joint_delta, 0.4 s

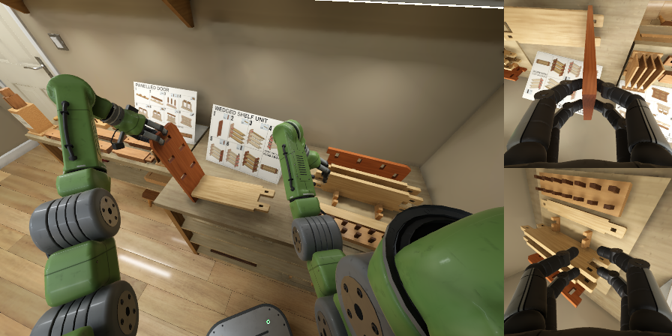R joints 10 -5 75 42 24 -151 -28, 472 -415 966, -22 -54 -81, 34 74 -58, 26, tips 19 -21 146, 18 21 146, -18 22 147, -18 -21 147. L joints 5 43 56 16 73 -123 -78, 713 122 1113, 27 -48 -84, 61 76 -24, 9, tips 18 14 146, 18 -12 146, -18 -12 145, -18 13 146. Torso joints 698. Base. Head -18 48. Camera 109 -25 1543, 64 -21 -74, -31 -95 0

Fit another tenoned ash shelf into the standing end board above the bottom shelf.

R690597442471648541021501i500500500m500500499r500500499 L500498489507499497498491t500474486i500536476m500536477r500461474 T503 B500500500
